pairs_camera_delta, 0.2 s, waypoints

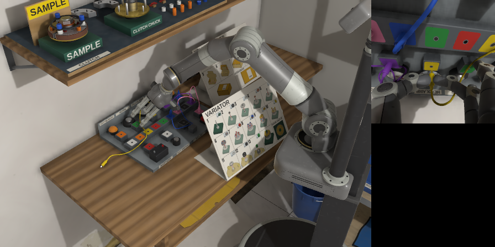R -159 -64 1969, -41 49 77, -60 48 -63, 3, tips 0 -17 159, 30 94 177, 0 10 161, -30 94 177. Base. Camera 2116, -1 -78 -63

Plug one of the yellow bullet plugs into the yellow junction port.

position x=+2 y=+1 z=+0 rotation rx=+1.5 ry=-0.9 rz=+1.2 grip=-3 thumb thumb_x=+0 thumb_y=+11 thumb_z=-7 index index_x=+0 index_y=+0 index_z=+0 middle middle_x=+0 middle_y=-17 middle_z=-11 ring ring_x=+0 ring_y=+1 ring_z=-1
